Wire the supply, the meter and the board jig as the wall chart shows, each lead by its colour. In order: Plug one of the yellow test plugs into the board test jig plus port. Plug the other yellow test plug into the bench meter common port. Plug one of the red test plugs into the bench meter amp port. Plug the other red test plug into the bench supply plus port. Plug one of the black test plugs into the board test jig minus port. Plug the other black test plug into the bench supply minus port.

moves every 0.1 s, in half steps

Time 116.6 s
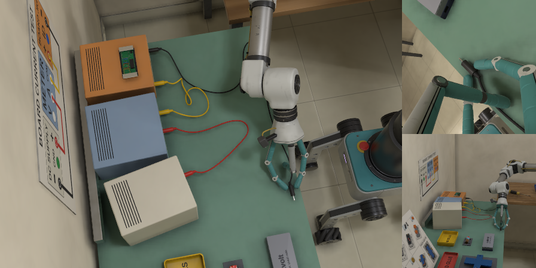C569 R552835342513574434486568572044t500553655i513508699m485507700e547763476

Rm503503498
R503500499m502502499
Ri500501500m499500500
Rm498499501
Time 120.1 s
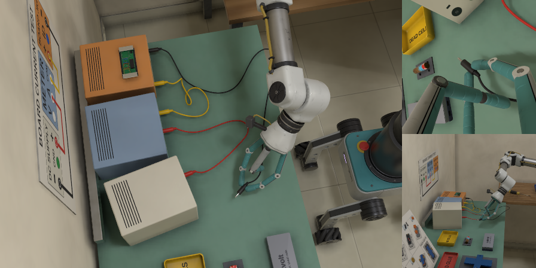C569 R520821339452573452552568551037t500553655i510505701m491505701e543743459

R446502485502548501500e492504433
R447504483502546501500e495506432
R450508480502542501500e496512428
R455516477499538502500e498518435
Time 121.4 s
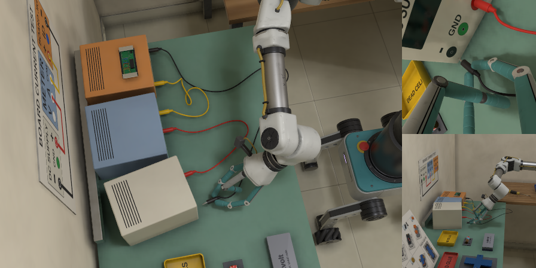C569 R502827333436573477569568525037t500553655i510505701m491505701e542748435

R486498491501502496500
R479496488502502494500
R477496487
R474496489503500497500
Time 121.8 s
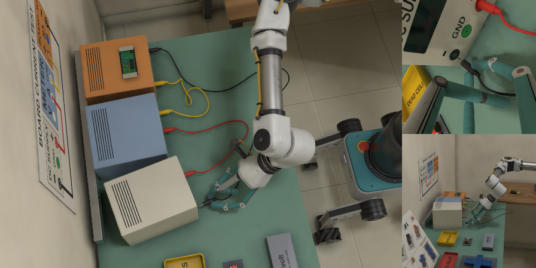C569 R499827331438575478571566525037t500553655i510505701m491505701e542749433

R476498489
R478498490
R483496489
R486496493
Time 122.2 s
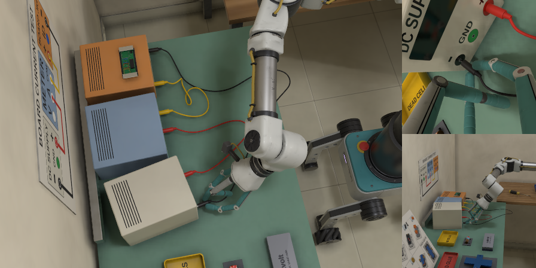C569 R496827330439576479572565526038t500553655i510506702m491507701e542749432

hold
hold
R497498497
hold
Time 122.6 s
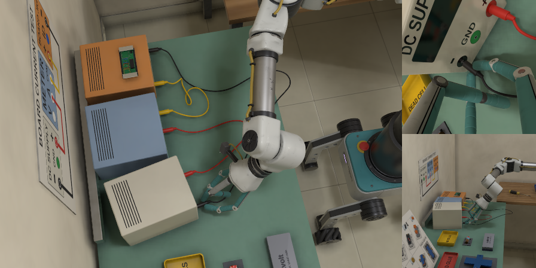C569 R495827329439576479572565526039t500553655i510507702m491509701e542750431

hold
Ri504502500m495503500
Ri505503500
Ri506503500m496503499
Ri502501500m497501500
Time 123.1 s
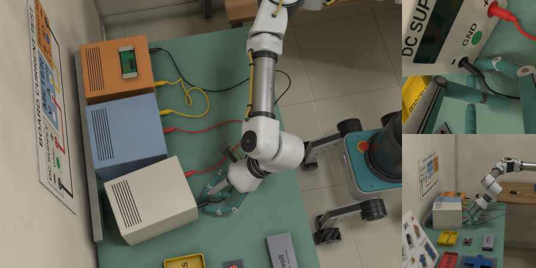C569 R494827329439576479572565526046t500553655i515510702m487511701e542750431

Ri500499499m498499499
Rm499498499
Ri500499498m499498499
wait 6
R503496499
hold
hold
R506500502501498498500
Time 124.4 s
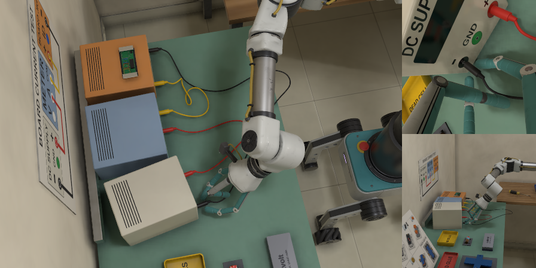C569 R494827329438576479571565526047t500553655i515509699m485509700e542749431

R511502504502498494500
R514502507503496492500
R517502506503496491500
R515504505503496491500
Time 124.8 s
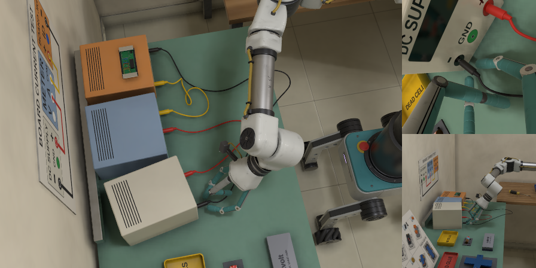C569 R496828330442578479573562528047t500553655i515509699m485509700e542750433

R513504505503496492500
R509502503502498494500
R506500502
hold
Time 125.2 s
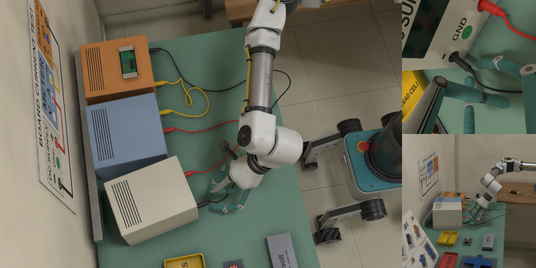C569 R498829331445581479575559530047t500553655i515509699m485509700e542750434

hold
Ri491495500m509494500
Ri489494499m511493499
Ri490494498m510494498
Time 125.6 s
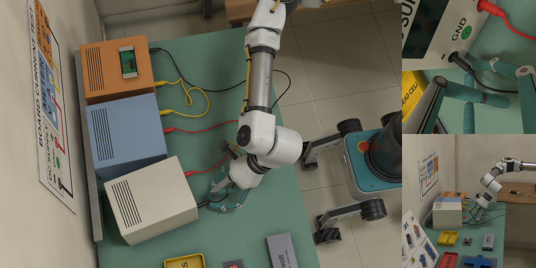C569 R498829331445581479575559530036t500553655i508505699m491505700e542750434

Ri493496498m507496497
Ri488494496m512494495
Ri486493495m516493494
Ri484494495m516494494
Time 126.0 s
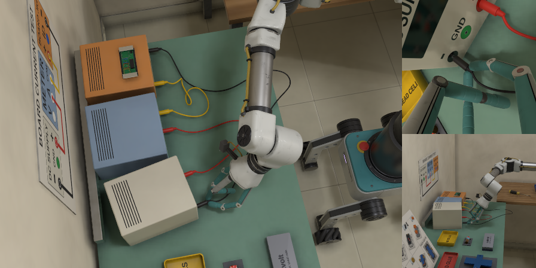C569 R498829331445581479575559530033t500553655i508502699m493502699e542750434

Ri483495494m518495493
Ri481497493m519496493
Ri480498492m519497492
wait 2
R498496495
R494494494
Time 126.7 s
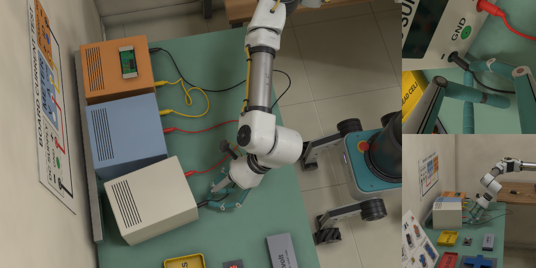C569 R498829331445581479575559530033t500553655i507503699m493503699e542750434

R490492492
R486492491
R486492493
R484492492
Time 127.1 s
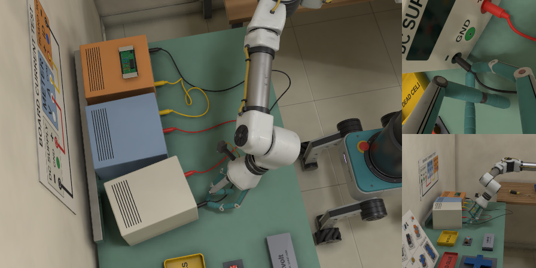C569 R497828331446581479576558530036t500553655i507507699m493506699e542750433

R484494492
R482494491
R482494491
R482492491i495492498m506493499
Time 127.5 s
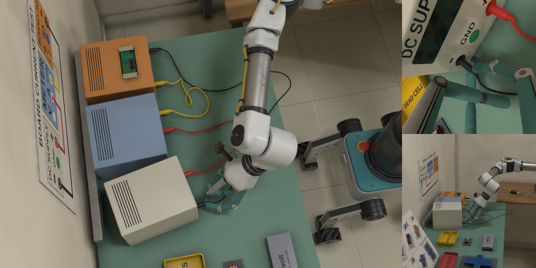C569 R495827330446581479576558530037t500553655i507508699m493508699e542750432

Ri495490498m506490498
Ri494489497
R487498495i493489497
Ri493490497
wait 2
R496502499
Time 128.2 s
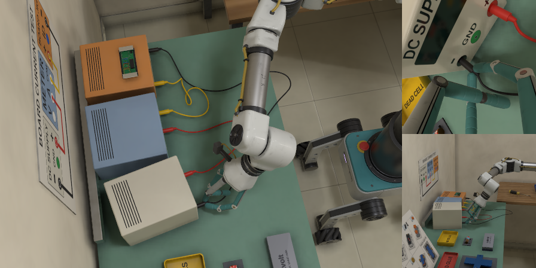C569 R495827330446582479576558530039t500553655i508510700m493509700e542750432

R506504502
R513506505e499496508
R517506506
R513504505i494496498m507495498
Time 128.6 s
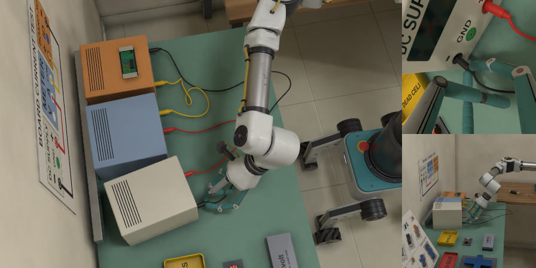C569 R497828330446581479575559530033t500553655i507502699m492502699e542749433

hold
Ri495499499m506499499
Ri496498499m506499499
Rm506498499
Ri496498499
R503498499
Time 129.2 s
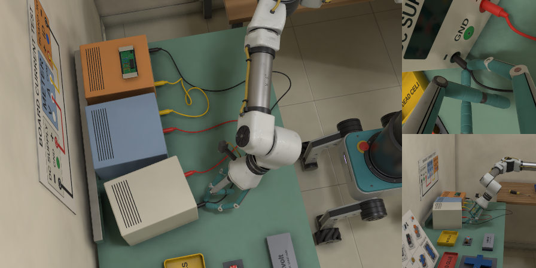C569 R497828331445581479575559530033t500553655i507499699m492499700e542749433

Ri509505500m493504500
Ri506505498m492505499
Ri506505498
Ri503504500m497504500
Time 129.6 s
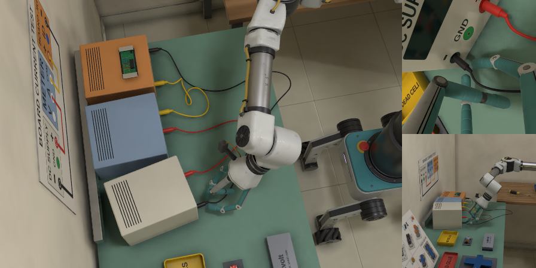C569 R497828331445581479575559530043t500553655i514504697m484503699e542749433

Ri501503501m501503500
Ri499502501m502503500
Ri499501501
Ri499501501m501501500
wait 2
R506484500
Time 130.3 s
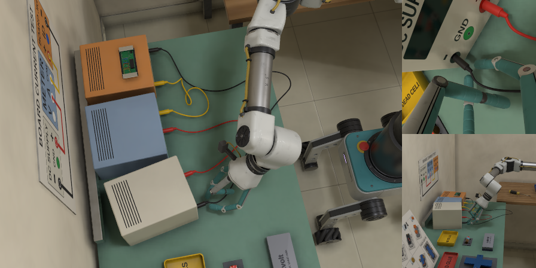C569 R497828331445581479575559530044t500553655i514508699m486507699e542749433

R512470502
R523448506
R532434512
R539430514
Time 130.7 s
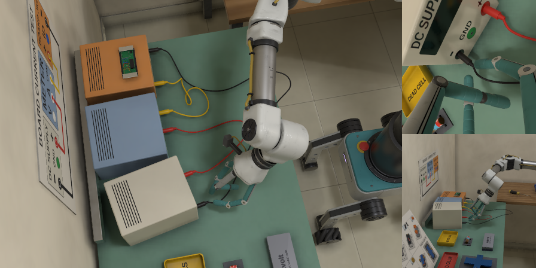C569 R501820332445581479575559529044t500553655i514508699m486507699e542745435

R542434513
R533456510
hold
hold
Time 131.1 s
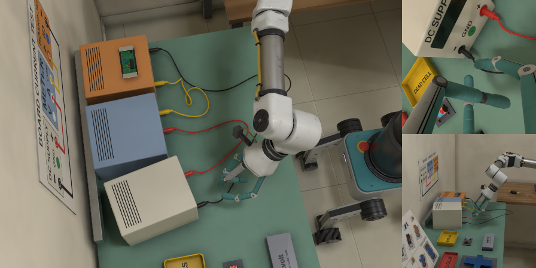C569 R505813334445581479575559530044t500553655i514508699m486507699e542741437

hold
hold
R516482504t500437544i499500500m501500500
R529464508t500439541i504503500m496503500
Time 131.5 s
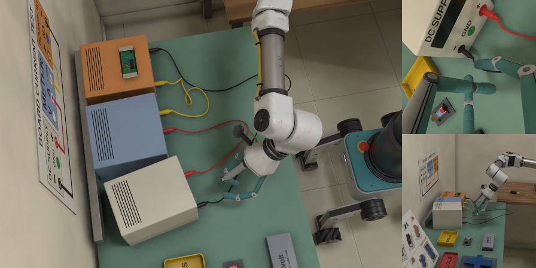C569 R506812334445581479575559530018t500515688i513508699m487507699e542740438

R545442516t500442526i509505500m491506500
R555430520t500467506i513507500m487508500
R558426521t500474503i514508500m486508500e508454520
R556428520t500480501i515509500m486508500e509454516
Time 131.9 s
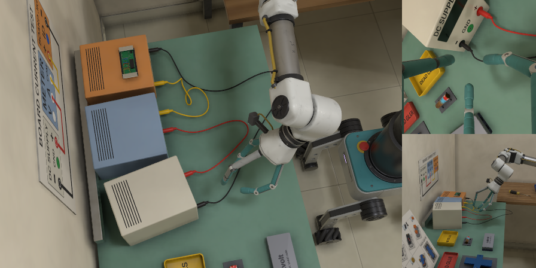C569 R515801338445581478575559529056t500466700i529517700m471517700e543734441

R551436518t500483500i515509500m485508500e510456514
R546444514t500484500i515509500m485508500
R536456511t500484500i515508500m485509500
R527468508t500484500i514508500m485509500
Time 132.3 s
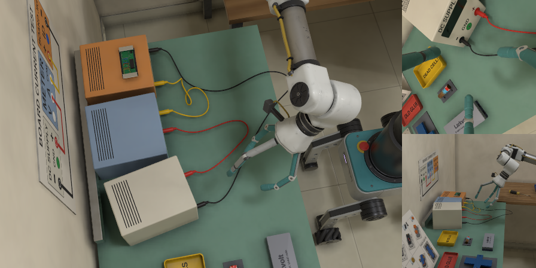C569 R522792340445581478575559530101t500443700i549528700m451528700e545727443

R516480504t500484500i514508500m485509500
Rt500484500i514509500m486508500
Rt500484500i515509500m486508500
Rt500484499i515508499m486508499
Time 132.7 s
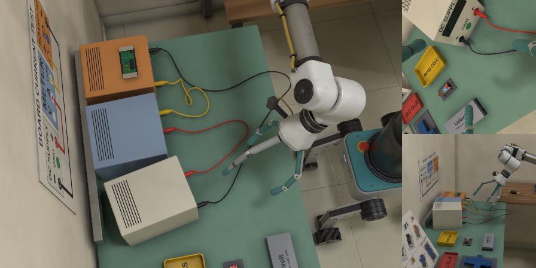C569 R523791341445581479575559530141t500423700i566539700m434538700e545726443

Rt500484499i514508499m486508499
Rt500486500i512507500m488507500
hold
Rt500497500
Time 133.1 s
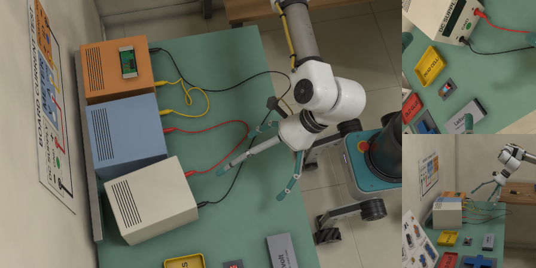C569 R523791341445581479575559530175t500404700i584548700m417548700e545726443

hold
hold
hold
hold
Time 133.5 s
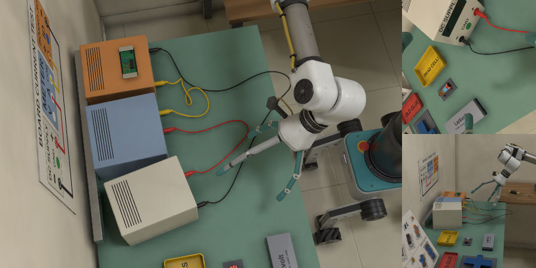C569 R523791341445581479575559530175t500404699i584548700m417548700e545726443

hold
hold
hold
hold
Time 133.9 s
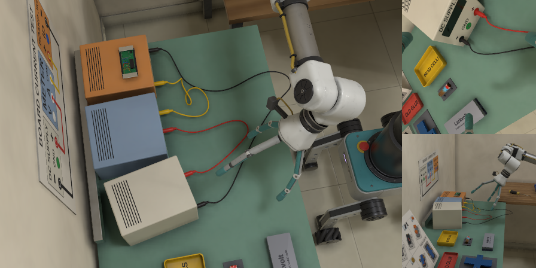C569 R523791341445581479575559530175t500404699i584548700m417548700e545726443

done
